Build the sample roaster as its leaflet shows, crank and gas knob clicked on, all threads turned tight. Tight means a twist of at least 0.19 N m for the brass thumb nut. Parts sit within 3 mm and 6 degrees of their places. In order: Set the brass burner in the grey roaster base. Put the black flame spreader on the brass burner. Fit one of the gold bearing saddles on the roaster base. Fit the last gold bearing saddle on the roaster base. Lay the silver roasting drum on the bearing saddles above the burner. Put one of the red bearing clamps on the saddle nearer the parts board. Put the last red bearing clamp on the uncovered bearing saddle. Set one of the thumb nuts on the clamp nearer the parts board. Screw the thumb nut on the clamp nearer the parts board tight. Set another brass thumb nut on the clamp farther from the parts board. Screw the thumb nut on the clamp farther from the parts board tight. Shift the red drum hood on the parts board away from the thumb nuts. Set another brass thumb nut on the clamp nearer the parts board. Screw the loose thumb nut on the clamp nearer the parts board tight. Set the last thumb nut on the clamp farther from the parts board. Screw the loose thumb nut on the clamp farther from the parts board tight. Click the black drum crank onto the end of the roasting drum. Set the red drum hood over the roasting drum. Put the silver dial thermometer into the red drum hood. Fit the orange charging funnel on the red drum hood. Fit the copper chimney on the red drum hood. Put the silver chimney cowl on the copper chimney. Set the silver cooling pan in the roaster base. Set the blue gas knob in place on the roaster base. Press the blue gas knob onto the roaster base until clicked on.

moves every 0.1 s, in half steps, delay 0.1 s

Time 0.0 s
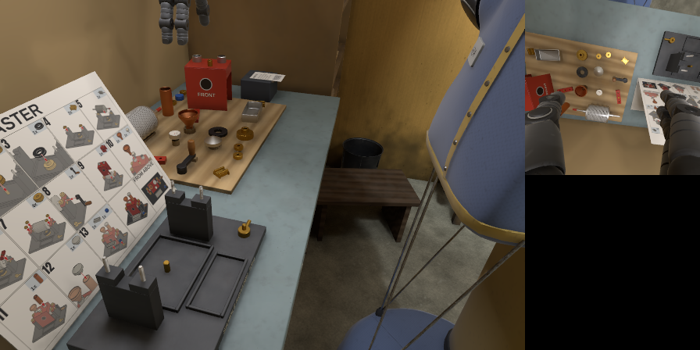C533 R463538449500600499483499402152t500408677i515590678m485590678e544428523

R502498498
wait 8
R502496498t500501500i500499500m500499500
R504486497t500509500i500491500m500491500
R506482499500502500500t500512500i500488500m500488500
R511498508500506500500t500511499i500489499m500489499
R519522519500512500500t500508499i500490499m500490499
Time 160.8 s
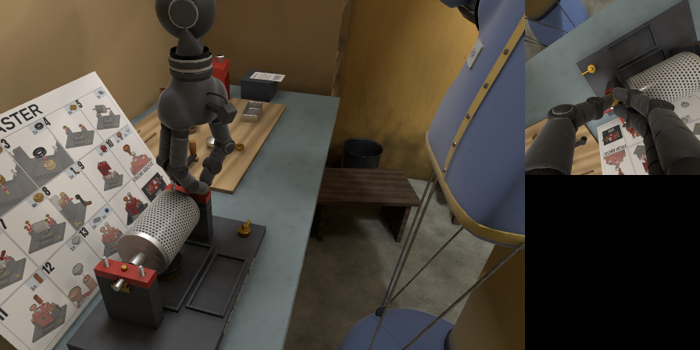C533 R476584374500600499438500422008t500484675i515514677m485516677e500462476

R498498500500404500500t500496501i500504501m500503501e510474488
R498498498500406500500i500501500
R501498496500412500500
R502498498500410500500e505492495
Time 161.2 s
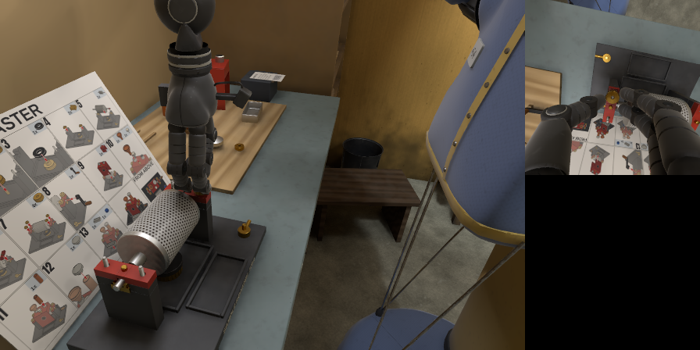C533 R476583375500600499494499400021t500477677i515521678m485521678e502457474

R500498498500406500500
R500498498500404500500
R499498496500402500500e513470482
R499498496500400500500
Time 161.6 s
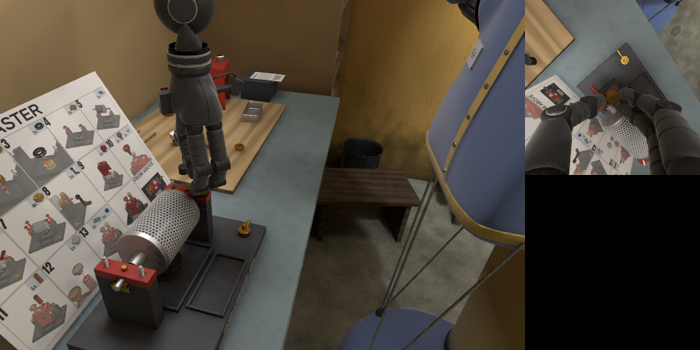C533 R476583375500600499560500420021t500477677i515521678m485521679e504454472

R501498496500402500500e515468480
R501498496500402500500
R502498498500402500500e517470477
R502498498500402500500
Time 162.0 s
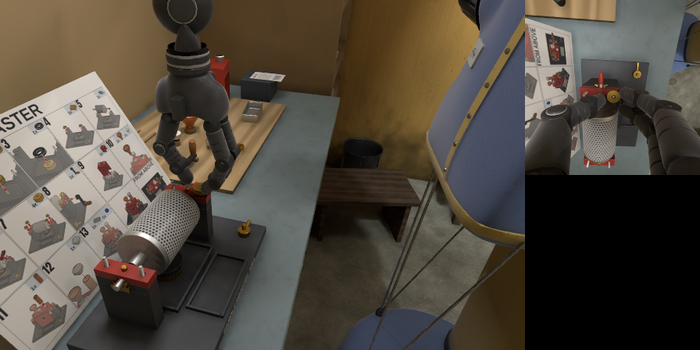C533 R476583374500600500598500481021t500477677i515521678m485521679e508446467

R502498498500402500500e519470477
R501498496500402500500
R503498495500400500500
R504498497500398500500e522470472
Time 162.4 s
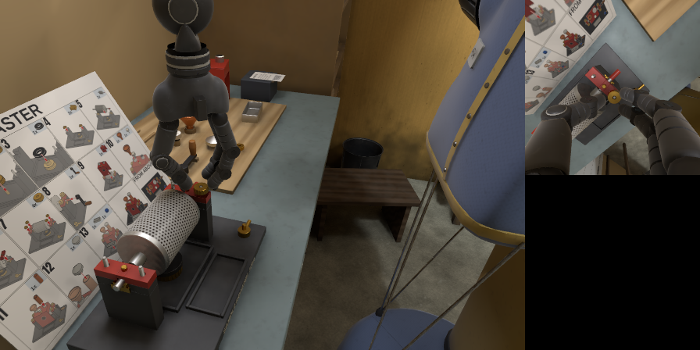C533 R476583374500600500585500553021t500477677i515521678m485521679e512439462

R504496497500396500500
R504496497500396500500e524470468
R502498498500398500500
R502498498500398498500e524472468
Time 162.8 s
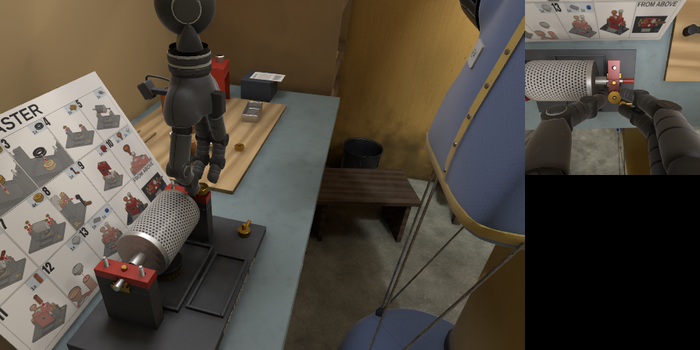C533 R476583374499600500524500597021t500477677i515521678m485521679e518432455

R504498499500398498500
R504496499500396500500
R502498500500396500500e525476462
R502506500500398500500
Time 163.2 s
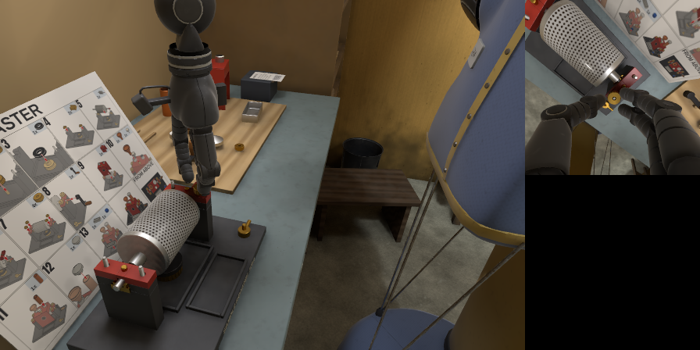C533 R476583374500600500440500580021t500477677i515521678m485521679e525424445

R502512500500408500500
R502512500500444500500
R502508500e489512506
R504504499500498500500
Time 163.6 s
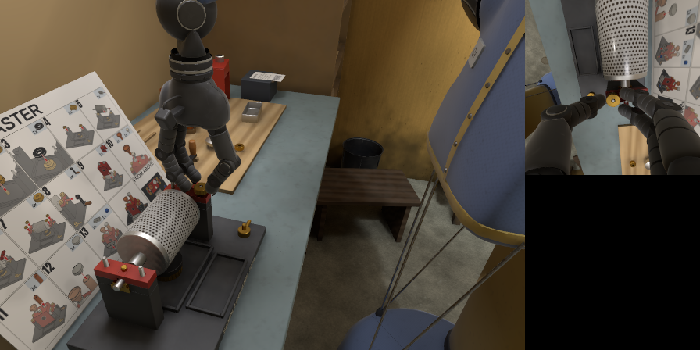C533 R476586374499600500408500539021t500477677i515521678m485521679e527423441

R502500500
hold
hold
Rt500505500i500495500m500494500
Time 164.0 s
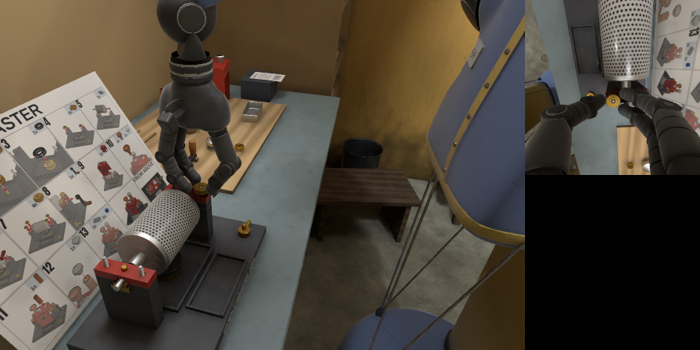C533 R476586374500600500408500539021t500477677i515521678m485521679e526423442

hold
Rt500506500i500495500m500494500
Rt500500499i500495500m500499499
Rt500500499i500495500
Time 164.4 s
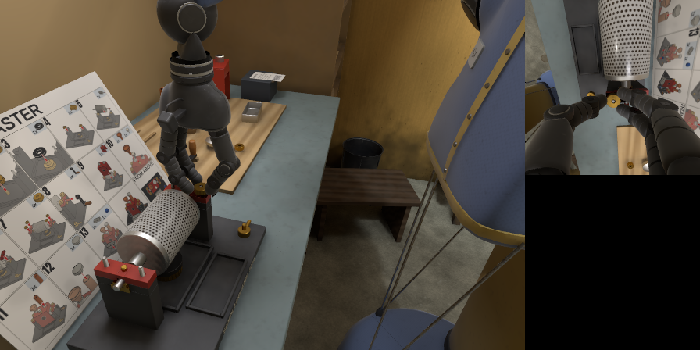C533 R477586374500600500408500539015t500480677i515516678m485518679e526423442

Ri500494500
Ri500494499
Ri500493499
Rt500509497i500494497m500493498
Rt500521491i500485493m500484494
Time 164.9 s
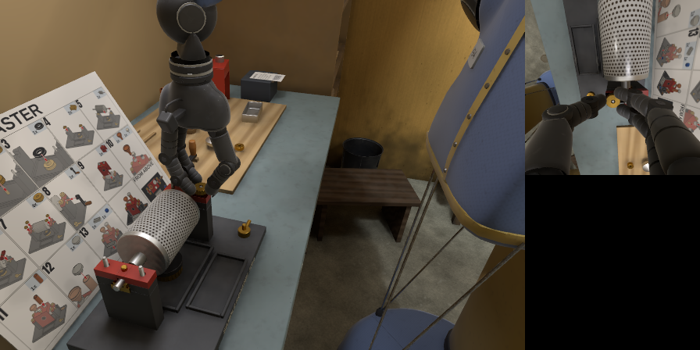C533 R476586374499600500408500539013t500479677i515511679m485518678e526423442

Rt500531484i500477488m500475489
Rt500531483i500477488m500474487
Rt500521489i500482491m500477489
Rt500520489m500478490
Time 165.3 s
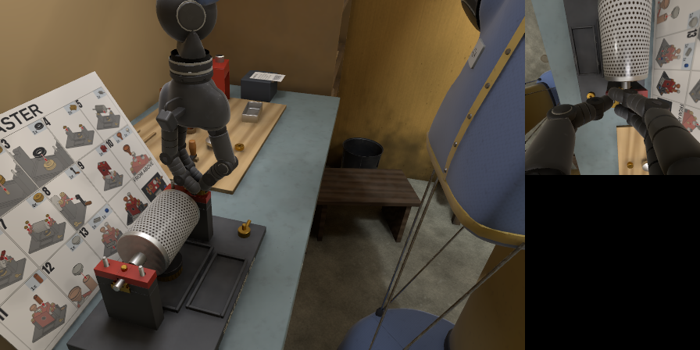C533 R476586374499600500408499539000t500490673i515501674m485514677e527423442

R504504501500510500500t500521489
R504502499500548500500t500522488i500486492m500477489
R504502499500586500500
R502502500500602500500e465532539
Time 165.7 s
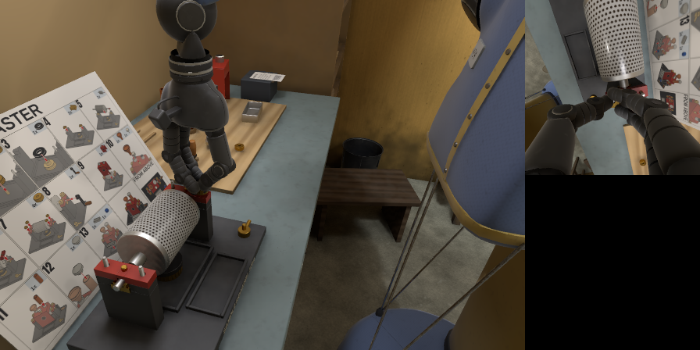C533 R476585374499600500420499559000t500490673i515501674m485514677e525424443

R504502497498604500500
R504502497498606500500e465536539
R504502497500606500500
R505502495500604500500
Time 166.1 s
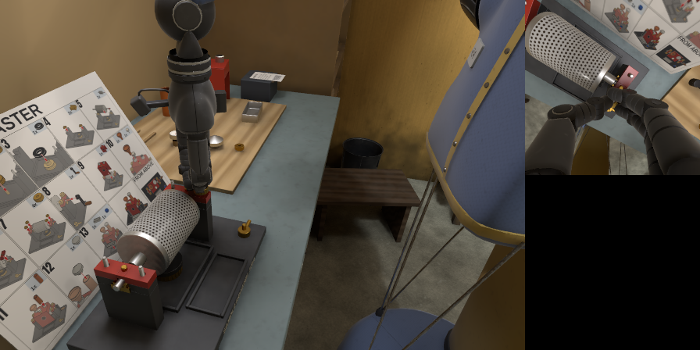C533 R475585374499600500494500600000t500490673i515500674m485515677e518432454

R505504495500602500500e468542533
R505504495498602500500
R505504493498602500500e472540528
R505504491500600500500
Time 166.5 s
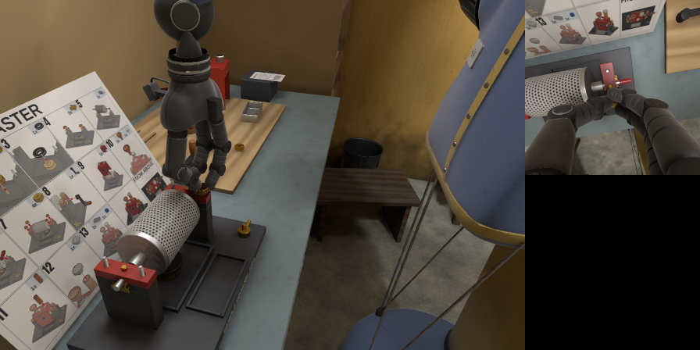C533 R475585375499600500565501576000t500490673i515500674m485515677e512439461

R505504491500600500500
R503504492498600500500e474544528
R503504492498602500500e476542526
R502504490498602500500e475544524
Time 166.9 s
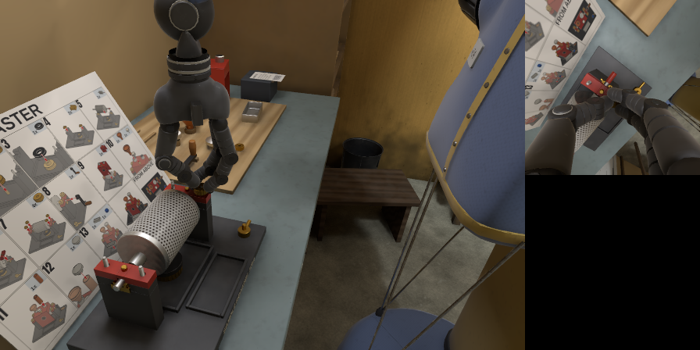C533 R476585375500600500599500512000t500490673i515500674m485515677e508446466

R502504490498602500500e475544524
R501504490498598502500
R501504490500578502500
R498504488500554500500
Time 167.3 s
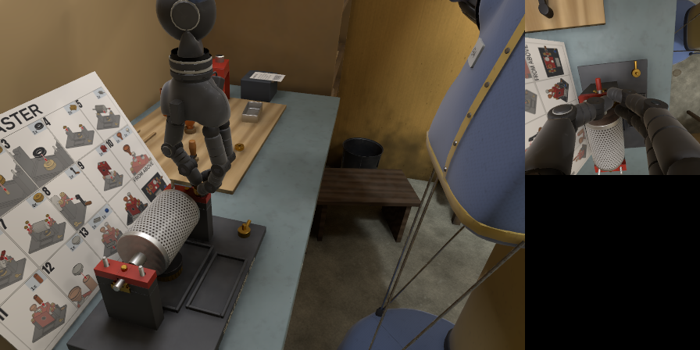C533 R476585376500600500587500451000t500490673i515500674m485515677e505452470

R498504488498542500500
R497504490498538502500
R497504490498536500500e493516505
R497504490498536500500
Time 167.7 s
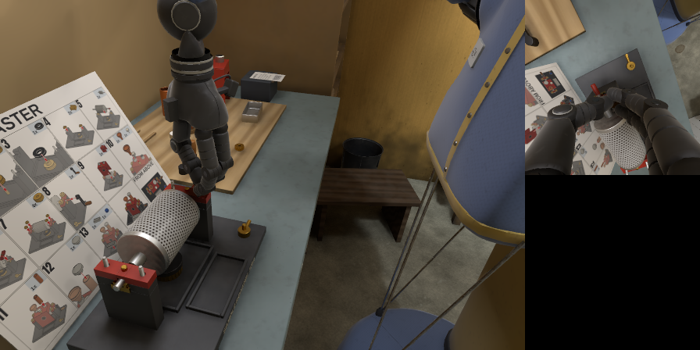C533 R476585376500600500569500427000t500490673i515500674m485514677e503456472

R497504490498530500500
R497504490500520500500
R497504490500514500500
R502498498500500500500
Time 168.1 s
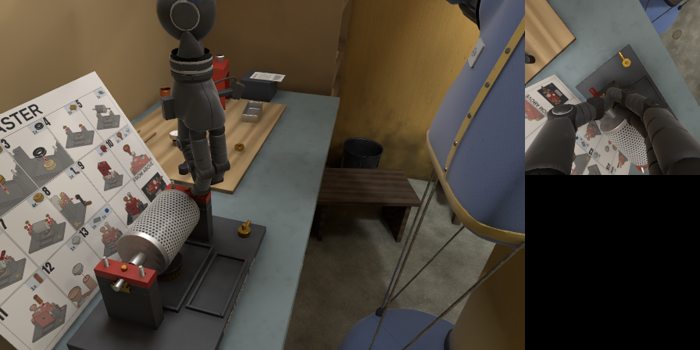C533 R476585376500600500554500416000t500490673i515500674m485514677e502458473

hold
hold
hold
hold
